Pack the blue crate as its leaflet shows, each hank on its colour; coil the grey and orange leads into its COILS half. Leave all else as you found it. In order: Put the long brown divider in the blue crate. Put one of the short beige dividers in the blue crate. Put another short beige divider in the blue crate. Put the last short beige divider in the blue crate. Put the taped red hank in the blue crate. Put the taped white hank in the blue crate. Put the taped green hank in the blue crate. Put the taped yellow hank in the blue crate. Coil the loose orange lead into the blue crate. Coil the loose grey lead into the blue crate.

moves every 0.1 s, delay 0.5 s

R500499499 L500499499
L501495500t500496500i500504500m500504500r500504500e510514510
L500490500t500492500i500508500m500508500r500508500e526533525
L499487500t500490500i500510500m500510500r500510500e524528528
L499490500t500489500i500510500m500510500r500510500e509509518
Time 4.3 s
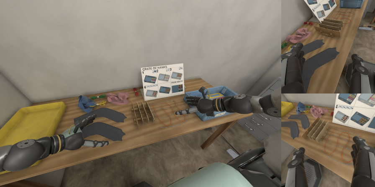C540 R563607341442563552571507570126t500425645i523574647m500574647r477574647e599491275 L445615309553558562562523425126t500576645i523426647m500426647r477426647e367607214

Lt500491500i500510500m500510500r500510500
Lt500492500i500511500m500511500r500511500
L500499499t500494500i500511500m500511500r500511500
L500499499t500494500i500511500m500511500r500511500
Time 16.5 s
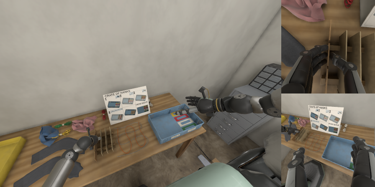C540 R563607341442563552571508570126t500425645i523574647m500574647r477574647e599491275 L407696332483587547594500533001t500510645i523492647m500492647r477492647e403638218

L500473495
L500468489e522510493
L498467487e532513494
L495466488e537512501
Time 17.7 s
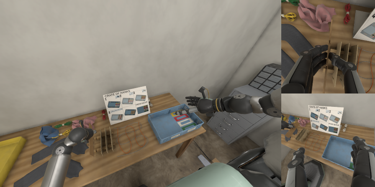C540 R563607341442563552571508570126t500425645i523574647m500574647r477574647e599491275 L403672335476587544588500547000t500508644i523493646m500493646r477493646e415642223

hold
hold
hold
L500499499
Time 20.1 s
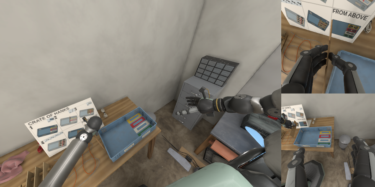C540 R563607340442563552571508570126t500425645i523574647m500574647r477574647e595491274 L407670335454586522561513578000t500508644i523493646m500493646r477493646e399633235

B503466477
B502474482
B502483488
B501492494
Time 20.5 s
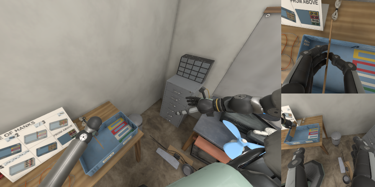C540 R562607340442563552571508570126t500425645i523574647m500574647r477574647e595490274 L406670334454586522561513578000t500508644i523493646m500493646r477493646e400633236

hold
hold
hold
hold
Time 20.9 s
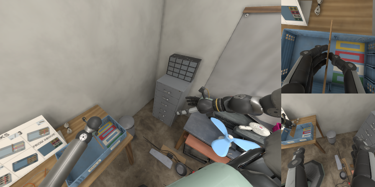C540 R562607340442563552571508570126t500425645i523574647m500574647r477574647e597490274 L406670334454586522561513578000t500508644i523493646m500493646r477493646e401633237

hold
hold
hold
hold
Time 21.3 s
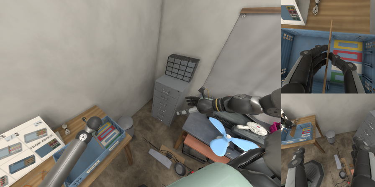C540 R562606340442563552571507570126t500425645i523574647m500574647r477574647e600490274 L406670335454586522561512578000t500508644i523493646m500493646r477493646e404633239

L499501499
L501508500501500499500
L502515501501499499500
L502513500501499499500
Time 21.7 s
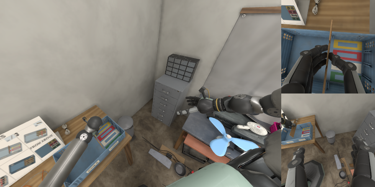C540 R563607341442563552571508570126t500425645i523574647m500574647r477574647e599491274 L406670335454586522561513578000t500508644i523493646m500493646r477493646e403633238

L501507500
L500507499
L499511499
L499513498
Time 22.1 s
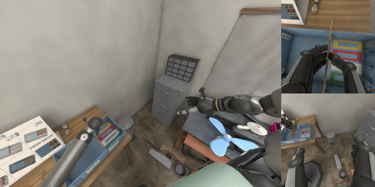C540 R563607341442563552571507570126t500425645i523574647m500574647r477574647e600491274 L407673335455586522561512578000t500508644i523493646m500493646r477493646e403633239

L500512498
L500512499
L499512499
L499511499
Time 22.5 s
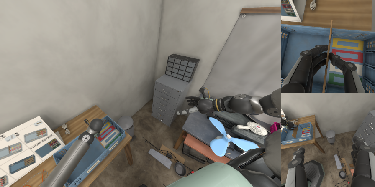C540 R563607341442563552571508570126t500425645i523574647m500574647r477574647e599491274 L408677336455586523561511579000t500508644i523493646m500493646r477493646e403633238

L499510498
L500506499
L500502499
hold
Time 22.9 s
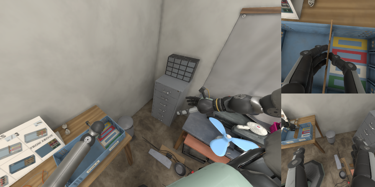C540 R563607341442563552571508570126t500425645i523574647m500574647r477574647e599491274 L408683336455586522561511579000t500508644i523493646m500493646r477493646e403634238

hold
L499504499
L499509499
L500512499
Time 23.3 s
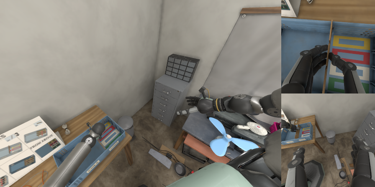C540 R563607341442563552571508570126t500425645i523574647m500574647r477574647e599491274 L408687335455586523561511579000t500508644i523493646m500493646r477493646e403634238

L500512499
L500513499
L500513499
L500513499
L500512499e505502501
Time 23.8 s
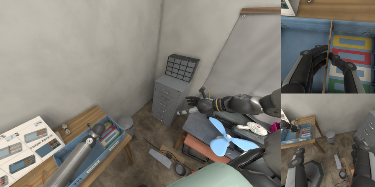C540 R563607341442563552571508570126t500425645i523574647m500574647r477574647e599491274 L407689335455586522561511579000t500508644i523493646m500493646r477493646e403634238

L499507499e505502500
L499504498500501500500t500479488i500514493m500514493r500514493e503501500
Le501501500
hold
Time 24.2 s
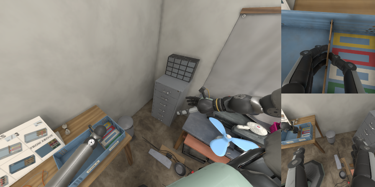C540 R563607341442563552571508570126t500425645i523574647m500574647r477574647e599491274 L408695335455586522560511579000t500508644i523493646m500493646r477493646e404634238

hold
Lt500484492i500511496m500510496r500510496
Lt500494498i500504499m500504499r500504499
Lt500501500i500499500m500499500r500499500
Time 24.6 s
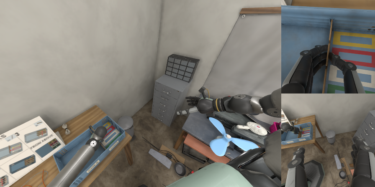C540 R563607341442563552571508570126t500425645i523574647m500574647r477574647e599491275 L407697336455586523561511579000t500507644i523493646m500493646r477493646e405634239

hold
hold
Lt500501500i500499500m500499500r500499500
R500499498 Lt500503500i500497500m500497500r500497500
L500499498t500507500i500493500m500493500r500493500
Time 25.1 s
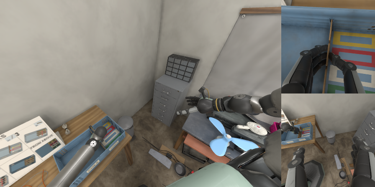C540 R563607341442563552571508570126t500425645i523574647m500574647r477574647e599491275 L407697336455586523561511579000t500508644i523492646m500492646r477492646e405634239

Lt500507500i500494500m500494500r500494500
Li500496500
hold
hold
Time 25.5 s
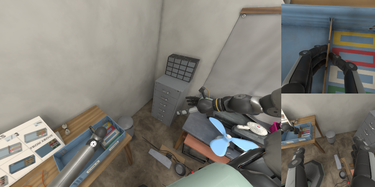C540 R563607341442563552571508570126t500425645i523574647m500574647r477574647e599491274 L407698335455586523561511578001t500510644i523491646m500491646r477491646e405634238

L500497499
L500485499
L499472499
L498460498
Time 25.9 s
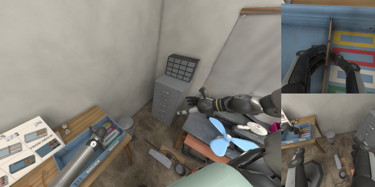C540 R563607341442563552571508570126t500425645i523574647m500574647r477574647e599491274 L407698335455586523561511578014t500516645i523485646m500485646r477485646e405634238

L496454496
L485458490502500501500e484494495
L472464483503500503500e476492484
L459471475505500504500e473492470
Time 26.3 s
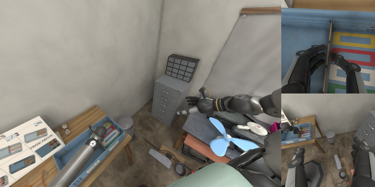C540 R563607341442563552571508570126t500425645i523574647m500574647r477574647e600491274 L408694335455586523561511578015t500517645i523485646m500484646r477485646e405634238

L451474471506501504500
L449477470506501504500
L448476469507501505500
L449477469507501505500
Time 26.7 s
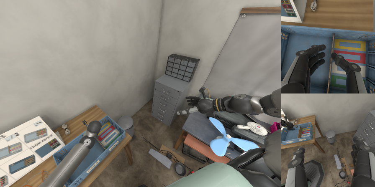C540 R563607341442563552571508570126t500425645i523574647m500574647r477574647e599491274 L403676333454585525561510578015t500517645i523485646m500484646r477485646e400632236

L449477469507500505500
L451480468506500505500
L452483465507501505500
L453488461507501505500e560524470
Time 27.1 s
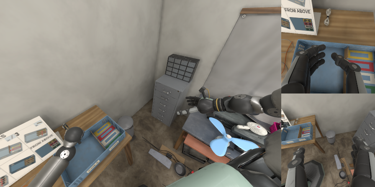C540 R563607341442563552571507570126t500425645i523574647m500574647r477574647e600491275 L383664322450580533562507578015t500517645i523485646m500484646r477485646e390630220

L454491458506500505500e568523487
L456494457505500504500e568521510
L459499455503500502500e554516528
L463503455500500500500e530509540
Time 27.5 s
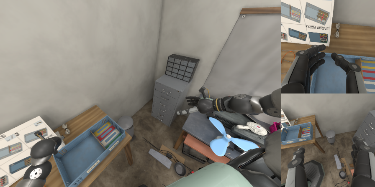C540 R563607341442563552571508570126t500425645i523574647m500574647r477574647e600491275 L361655309445573541563503578015t500517645i523485646m500484646r477485646e394632200

L467506456497501497500e506504544
L469508455496501496500e487499540
L471510454496500495500e474496527
L471512451496500495500e466494510
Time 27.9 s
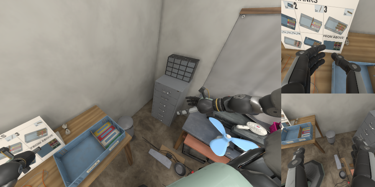C540 R563607341442563552571508570126t500425645i523574647m500574647r477574647e599491275 L341651291442566548564500577015t500517645i523485646m500484646r477485646e424643197

L472513451496501496500e462492477
L473515449496501496500e462488444
L473518446496500495500e466482427
L473519444496500495500e471475429
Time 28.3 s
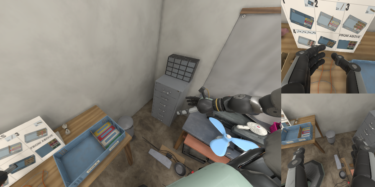C540 R563607341442563552571508570126t500425645i523574647m500574647r477574647e600491275 L327654272445570546564500577015t500517645i523485646m500484646r477485646e430645213

L474519445496501496500e478477450
L474519445496501496500
L475520446496500496500
L474519445496500496500
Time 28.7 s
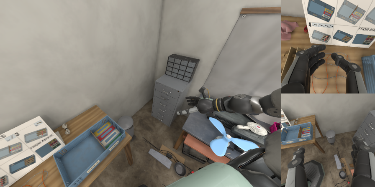C540 R563607341442563552571508570126t500425645i523574647m500574647r477574647e600491275 L315660250450576542565500576015t500517645i523485646m500484646r477485646e415642204

L474519445496500496500
L475519445496500496500
L477518448497500496500
L486511466498500498500
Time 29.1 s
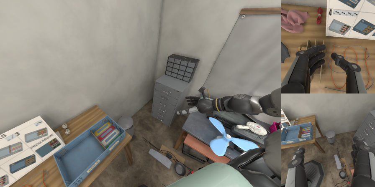C540 R563607341442563552571507570126t500425645i523574647m500574647r477574647e600491276 L303669227456581538566500575015t500517645i523485646m500484646r477485646e404633183

L495503487
hold
L502498501499500500500
L502500502r500499500
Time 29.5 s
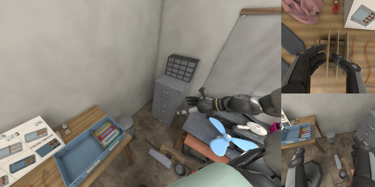C540 R563607341442563552571507570126t500425645i523574647m500574647r477574647e600491276 L292677204461586534566500575015t500517645i523485646m500484646r477485646e395623175

L504504509
L508510518
L510512521
L509512520499500501500
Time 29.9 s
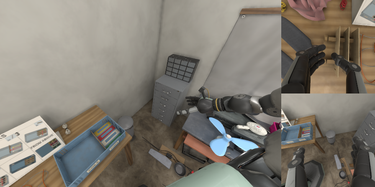C540 R563607341442563552571507570126t500425645i523574647m500574647r477574647e600491275 L289679198462587533566500575015t500517645i523485646m500484646r477485646e390618173

L507512513
L504511506
L501512501
L501513500
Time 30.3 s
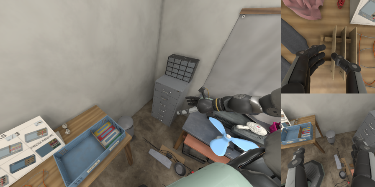C540 R563607341442563552571507570126t500425645i523574647m500574647r477574647e600491276 L291682203463587532566500575015t500517645i523485646m500484646r477484646e392621175

L501512500
L501511499
L501507499
hold
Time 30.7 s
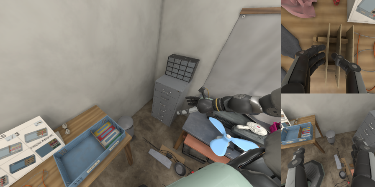C540 R563607341442563552571507570126t500425645i523574647m500574647r477574647e600491275 L293688208462587532566502575015t500517645i523485646m500484646r477484646e395624177

Lt500501501
Lt500502501
hold
hold
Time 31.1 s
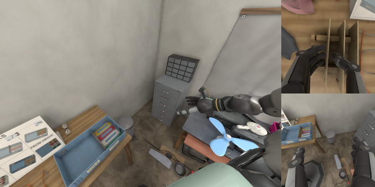C540 R563607341442563552571507570126t500425645i523574647m500574647r477574647e600491275 L293693208462587532566502575014t500517644i523485646m500484646r477484646e395625178

hold
Lt500497500i500503500m500503500r500503500
Lt500496500i500504500m500505500r500504500
Li500504500r500504500
Lt500496500i500505500m500505500r500505500
Lt500496500i500505500m500505500r500505500
Lt500496500i500505500m500505500r500505500
Lt500496500i500505500m500499500r500499500
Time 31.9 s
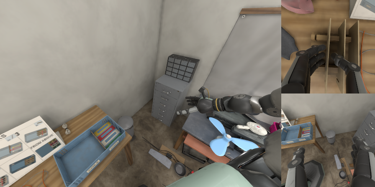C540 R563607341442563552571507570126t500425645i523574647m500574647r477574647e600491276 L293693208462587532566501575012t500515645i523486646m500486646r477485646e395625178

Lt500501500i500501500m500501500r500501500
Lt500491496i500504498m500506498r500506498
Lt500482490i500510495m500512495r500511495
Lt500476486i500513494m500514494r500514494
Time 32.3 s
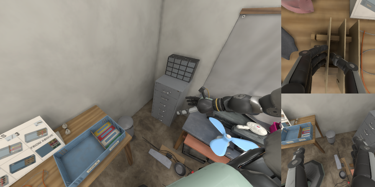C540 R563607341442563552571507570126t500425645i523574647m500574647r477574647e600491275 L293694208462587532566502575002t500511644i523491647m500491647r477490647e395625178

Lt500478487i500513494r500512495
L500492500t500478487m500513494
L500480499
L502470494
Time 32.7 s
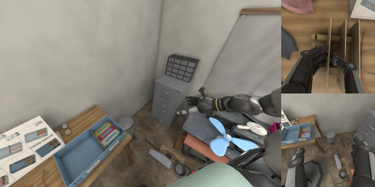C540 R563607341442563552571507570126t500425645i523574647m500574647r477574647e600491275 L293694208462587532566502575000t500509644i523493647m500492647r477491646e395625178

L505464488
L509464488
L511466493501501500500e503494488
L515474511503504501500e505492483
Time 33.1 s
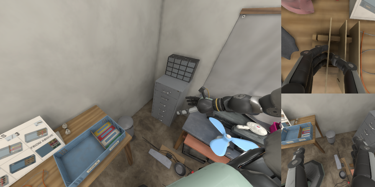C540 R563607341442563552571507570126t500425645i523574647m500574647r477574647e600491275 L293692208462587531566502575000t500508644i523493646m500493646r477493646e395625178

L520481534504509502500e506489477
L525487550505512502500e505487477
L527490557506512502500e504494489
L527491560506512502500
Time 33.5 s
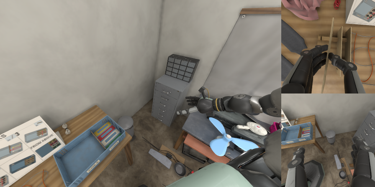C540 R563607341442563552571507570126t500425645i523574647m500574647r477574647e600491275 L296677204462587532566502575000t500508643i523493646m500493646r477492646e396624174

L527491561506512502500t500479488i500514493r500512494
L526491561506513503500
L526491560506513503500
L526491559506512502500
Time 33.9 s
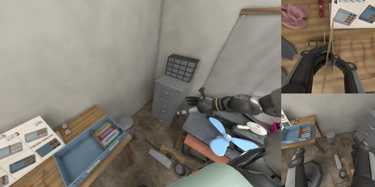C540 R563607341442563552571507570126t500425645i523574647m500574647r477574647e600491276 L305669220464584541576500565000t500507643i523493646m500493646r477492646e398619166

L526491558506512502500
L527492555506512503500
L528492554506512503500
L528494551506512502500
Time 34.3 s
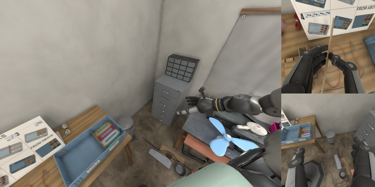C540 R563607341442563552571507570126t500425645i523574647m500574647r477574647e600491275 L316666247470579554586498551000t500508643i523493646m500493646r477493646e399623169

L529495550506512502500
L530496548506512502500
L531496547506513503500
L534498547503513503500
